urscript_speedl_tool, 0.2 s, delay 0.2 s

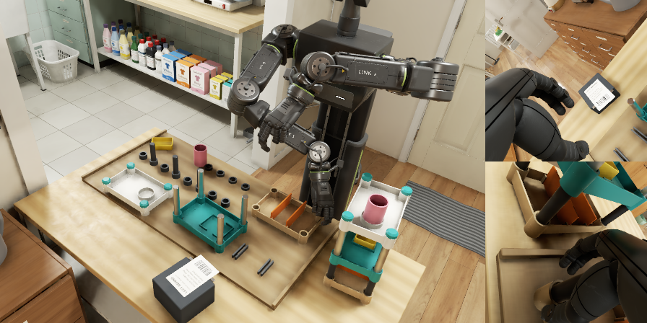R 303 908 933, 0 100 0, 16 0 -99, 46, tips 13 10 105, 20 68 105, 6 68 106, -8 34 55, -18 32 50. L 108 562 819, 0 100 0, 77 0 63, 40, tips 13 -13 104, 20 -65 105, 5 -66 106, -9 -34 56, -18 -33 50. Base. Camera 1796, 3 61 80, 100 -6 0

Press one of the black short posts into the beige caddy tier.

speedl(in_tool([0.000, 0.003, -0.167, 0.00, 0.00, 0.00]), a=5) # right
rq_move(159) # right
set_thumb([0.001, 0.003, 0.001]) # right
set_index([0.000, -0.005, 0.003]) # right
set_middle([0.000, -0.001, 0.000]) # right
set_ring([0.000, 0.000, 0.001]) # right
set_little([0.000, 0.000, -0.003]) # right
speedl(in_tool([-0.006, -0.003, 0.003, 0.00, 0.00, 0.00]), a=5) # left
rq_move(130) # left
set_thumb([0.000, 0.000, 0.000]) # left
set_index([0.000, 0.000, 0.000]) # left
set_middle([0.000, 0.000, 0.000]) # left
set_ring([0.000, 0.000, 0.000]) # left
set_little([0.000, 0.000, 0.000]) # left
set_base([0.000, 0.000, 0.00])
